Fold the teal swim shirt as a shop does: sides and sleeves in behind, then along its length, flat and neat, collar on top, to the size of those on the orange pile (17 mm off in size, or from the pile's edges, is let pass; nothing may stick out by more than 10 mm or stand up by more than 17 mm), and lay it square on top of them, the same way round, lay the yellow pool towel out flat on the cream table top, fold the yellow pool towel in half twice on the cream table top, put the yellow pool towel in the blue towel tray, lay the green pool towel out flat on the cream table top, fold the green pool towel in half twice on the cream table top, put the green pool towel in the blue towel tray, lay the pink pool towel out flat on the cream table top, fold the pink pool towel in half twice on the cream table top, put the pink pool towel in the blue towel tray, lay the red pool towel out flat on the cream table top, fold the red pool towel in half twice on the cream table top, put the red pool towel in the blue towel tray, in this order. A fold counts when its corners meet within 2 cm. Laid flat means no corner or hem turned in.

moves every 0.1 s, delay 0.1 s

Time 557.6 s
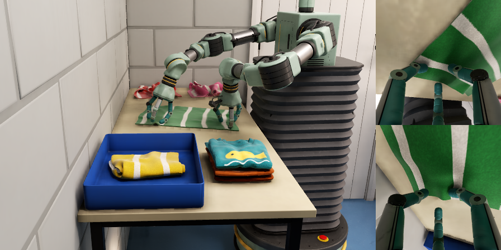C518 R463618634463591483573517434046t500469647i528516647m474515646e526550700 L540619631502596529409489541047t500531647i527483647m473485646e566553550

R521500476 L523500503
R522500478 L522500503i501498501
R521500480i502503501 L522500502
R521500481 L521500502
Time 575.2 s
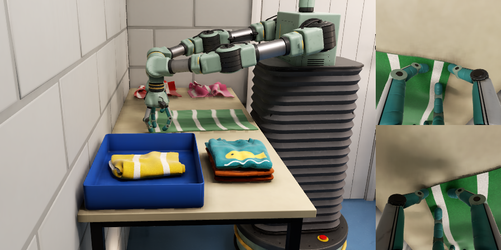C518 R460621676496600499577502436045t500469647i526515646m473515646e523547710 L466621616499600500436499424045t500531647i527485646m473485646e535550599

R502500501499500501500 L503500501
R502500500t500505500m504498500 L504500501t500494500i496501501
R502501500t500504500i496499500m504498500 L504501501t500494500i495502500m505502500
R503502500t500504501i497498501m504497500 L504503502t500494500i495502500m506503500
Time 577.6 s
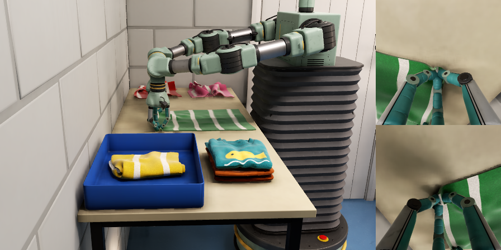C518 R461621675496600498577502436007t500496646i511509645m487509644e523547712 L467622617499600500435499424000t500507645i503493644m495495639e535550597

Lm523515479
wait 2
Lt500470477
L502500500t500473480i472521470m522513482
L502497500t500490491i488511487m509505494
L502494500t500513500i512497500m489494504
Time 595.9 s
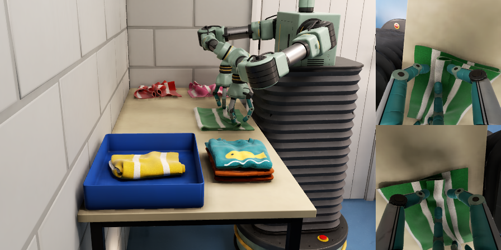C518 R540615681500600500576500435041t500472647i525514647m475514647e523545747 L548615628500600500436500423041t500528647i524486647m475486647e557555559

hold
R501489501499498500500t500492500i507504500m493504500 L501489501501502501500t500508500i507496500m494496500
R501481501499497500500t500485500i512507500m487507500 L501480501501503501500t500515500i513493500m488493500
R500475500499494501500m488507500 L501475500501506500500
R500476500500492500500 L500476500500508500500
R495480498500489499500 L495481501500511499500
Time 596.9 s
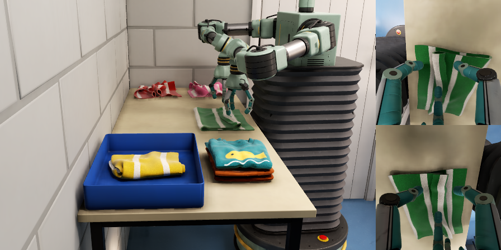C518 R537606680502600500586498449070t500457647i537521647m463521647e522537748 L545606628501600501424502435070t500543647i537479647m463479647e555547559

R472495490499477496500 L467495503501523496500
R473498490499477496500 L468498503502523496500
R475500491499478497500 L470500503502522497500
R478503491499479497500 L473503503502521497500
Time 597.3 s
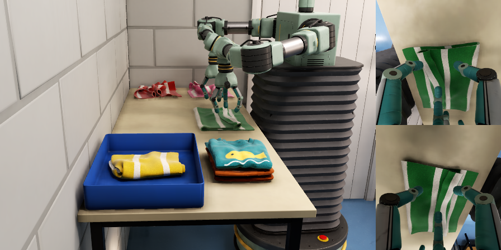C518 R528604676507600500596494472070t500457647i537521647m463521647e522533745 L535604629507600501410506456070t500543647i537479647m463479647e552543562

R479505492498480497500 L474505503502520498500
R481507493498482497500 L476507504502518498500
R483508494498484498500 L478508503502516498500
R487508495498487498500 L482508503502514499500
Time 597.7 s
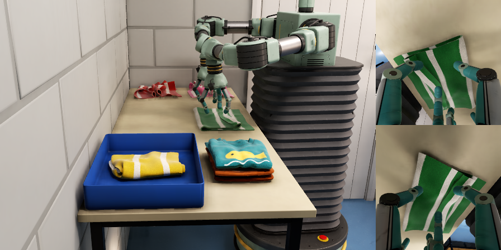C518 R521606674510599501599490494070t500457647i537521647m463521647e521532742 L526606630510599501403510477070t500543647i537479647m463479647e549541565

R490507496499489499500 L485507502501511499500
R494505497 L491504502
L496502501500504500500
hold
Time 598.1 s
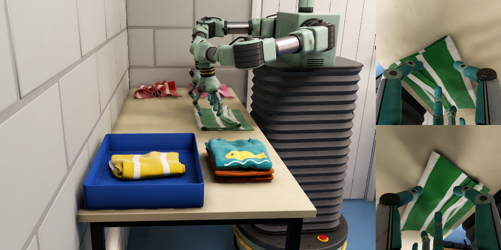C518 R517609672512599501599488507070t500457647i537521647m463521647e521533739 L521609631512599501401513490070t500543647i537479647m463479647e547541568

hold
hold
hold
Lt500479500
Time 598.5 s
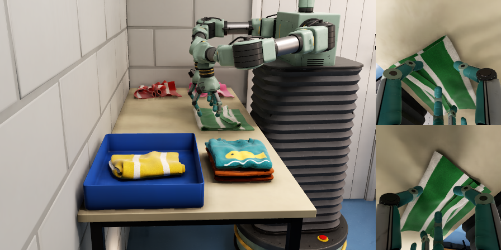C518 R517609672512599501599488508070t500457647i537521647m463521647e521533739 L520609631512599501401512492070t500543647i537479647m463479647e547541569

L501498501t500481502
Lt500472493
Lt500469487
Lt500470484
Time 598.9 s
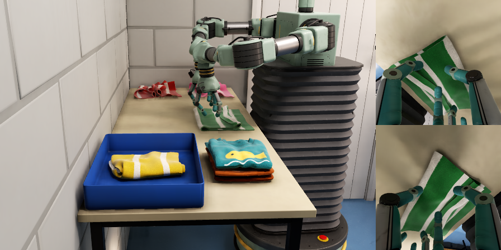C518 R517609672512599501599488508070t500457647i537521647m463521647e521534739 L520609631512599501401512492053t500519645i537479647m463479647e547541569

Lt500476486
Lt500479486
Lt500484488
hold
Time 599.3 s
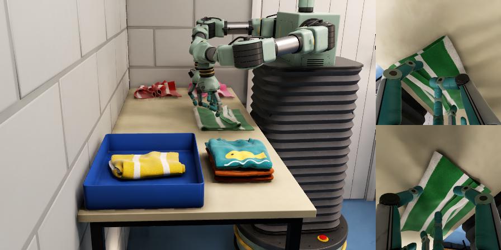C518 R517609672512599501599488508070t500457647i537521647m463521647e521534739 L520609631512599501401512492050t500486627i537479647m463479647e547541569

Lt500496495
Lt500499497
Lt500499496
Lt500500496
Lt500500496
Rt500511500 Lt500500497
Rt500515503
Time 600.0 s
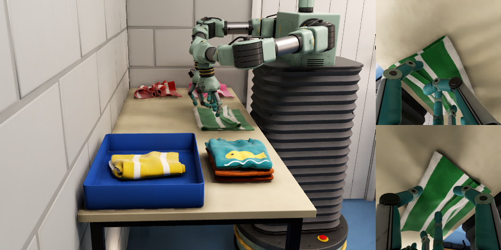C518 R517609672512599501599488508070t500457647i537521647m463521647e521534739 L520609631512599501401512492055t500479616i537479647m463479647e547541569

Rt500523498
Rt500530490
Rt500531485
Rt500527486 Lt500500501
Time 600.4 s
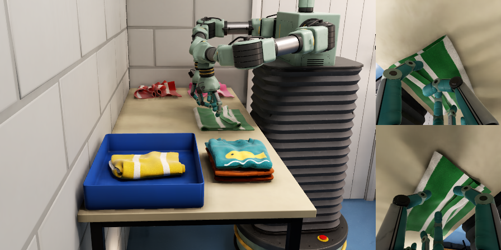C518 R517609672512599501599488508054t500480645i537521647m463521647e521534739 L520609631512599501401512492055t500478614i537479647m463479647e547541569

Rt500522487
Rt500519487 Lt500500502
Rt500515489
Rt500509492
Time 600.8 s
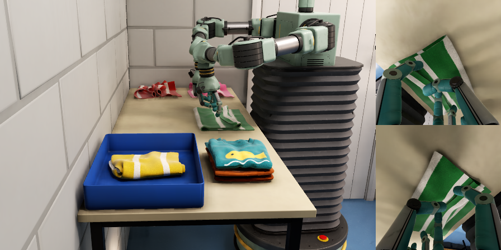C518 R517609672512599501599488508049t500512628i537521647m463521647e521534739 L520609631512599501401512492055t500478616i537479647m463479647e547541569

Lt500500498
Rt500501496 Lt500500497
Rt500501496
Rt500500496
Rt500500496
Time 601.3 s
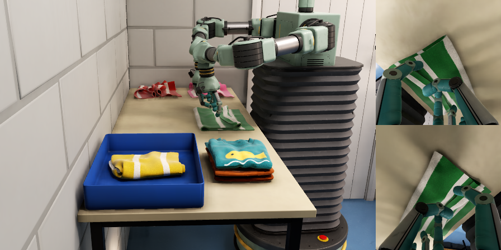C518 R517609672512599501599488508055t500521617i537521647m463521647e521534739 L520609631512599501401512492055t500478614i537479647m463479647e547541569

hold
R501502501 L501502501
R501506501500499500500 L501506501t500500501
R502510501 L501510501
R502512500t500500501 L502512500500499500500t500500502
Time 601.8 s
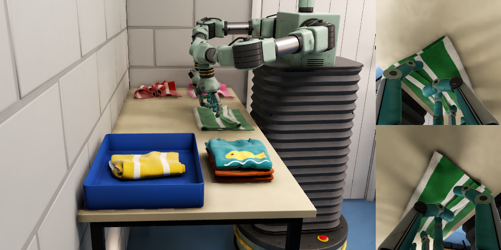C518 R517610672512599501599488509055t500521614i537521647m463521647e521534739 L520610631512599501401512492056t500478614i537479647m463479647e547542569

R503513500 L503513500
R504514501t500500501 L504514500t500500502
R507515501t500500502 L506515501t500500502
R509515502 L508515501t500500501
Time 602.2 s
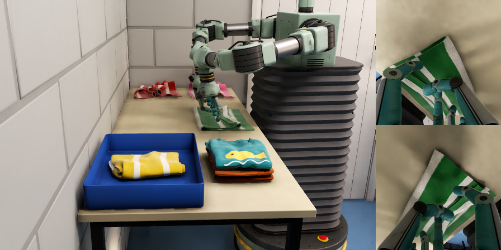C518 R517615672512599501599488509055t500521615i537521647m463521647e521537738 L521615631512599502401512491055t500478616i537479647m463479647e547545569

R514512502 L513513502t500500498
R518509502t500500498 L517509502t500500497
R522505502t500500497 L522505503
R524502503 L524502502
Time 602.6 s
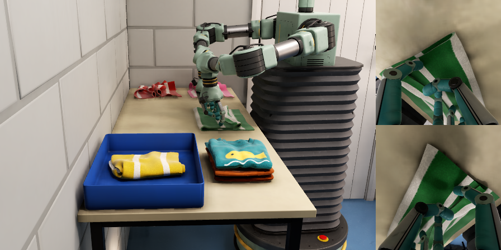C518 R522619672512599501599488509055t500521616i537521647m463521647e521540739 L525619631512599501401512491056t500478615i537479647m463479647e548548568

R525500503 L525500503t500500499
R525499503 L526499503
R525499503 L526499503t500500501
R525499503 L525499503t500500501
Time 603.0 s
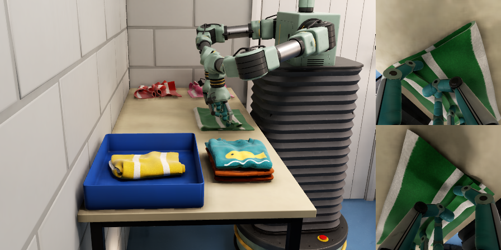C518 R529620673512599501599488509055t500521614i537521647m463521647e521541740 L532620632512599502401512491056t500478614i537479647m463479647e550549566

R525499503t500500501 L525499502
R525499503 L524499502t500500501
R524499502t500500501 L523499502
R522499502t500500501 L522499503t500500502
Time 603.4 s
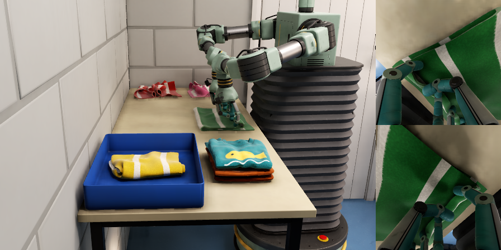C518 R537620674512599501599488509055t500521615i537521647m463521647e521543740 L540620632512599501401512491056t500478615i537479647m463479647e551551565

R521499502t500500502 L521499503t500500502
R519498502t500500502 L520499503
R518498502 L518499502t500500498
R516499502t500500498 L517499502t500500497
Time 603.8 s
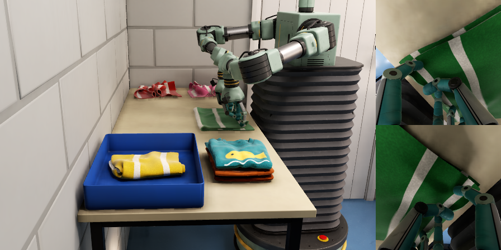C518 R543620674512599501599488509055t500521617i537521647m463521647e522544740 L546620633512599502401512491056t500478617i537479647m463479647e552552564

R514499502t500500497 L514499501
R512499502 L512499501
L508498501
R505499501
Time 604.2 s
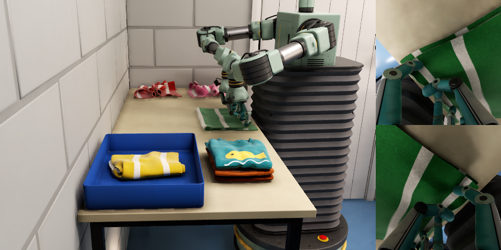C518 R547620674512599501599488509055t500521614i537521647m463521647e522545739 L550620633512599502401512491056t500478614i537479647m463479647e553553564

hold
L501499501t500500501
Rt500500501
hold
Rt500500501 Lt500500502
R502498501t500500501 L502497501
R503496501t500500502 L503496501t500500502
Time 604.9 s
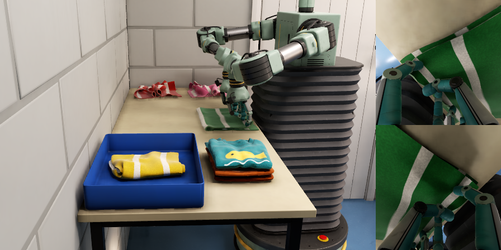C518 R548620674512599501599488509055t500522615i537521647m463521647e522545739 L551620633512599502401512491056t500478616i537479647m463479647e553553564

R505494501t500500502 L505494501499501500500
R506494501 L506494501t500500498
R508495501t500500498 L507495501t500500497
R509497501t500500497 L509497501
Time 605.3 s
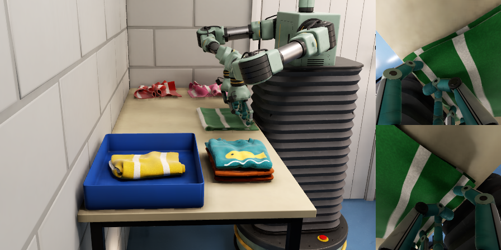C518 R549618675512599501599488509055t500522617i537521647m463521647e522544739 L552618633512599501401512492056t500478616i537479647m463479647e552553564

R510498501 L510498502
R511499501 L511499502
R511501502 L511500502
R510502502 L511502501
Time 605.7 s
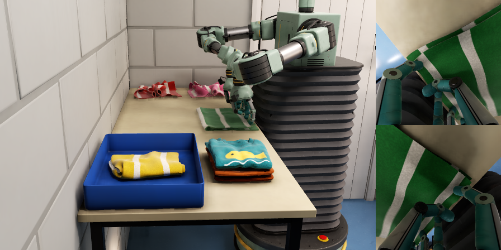C518 R552618675512599501599488509055t500522614i537521647m463521647e522545739 L555618634512599501401512492056t500478614i537479647m463479647e552553564

R509504502 L509504501
R508505501t500500501 L508505501t500500501
R506505501 L506505501
R504504500t500500501 L505504501t500500502
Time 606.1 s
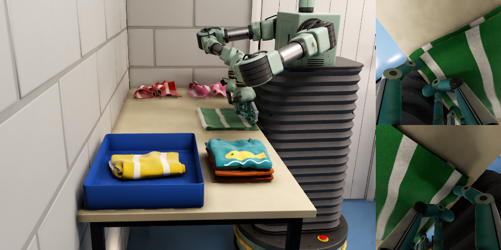C518 R554620675512599501599488509055t500522614i537521647m463521647e522546738 L558620634512599501401512492056t500478615i537479647m463479647e553554564

Rt500500501
Rt500500502 Lt500500502
hold
Lt500500498
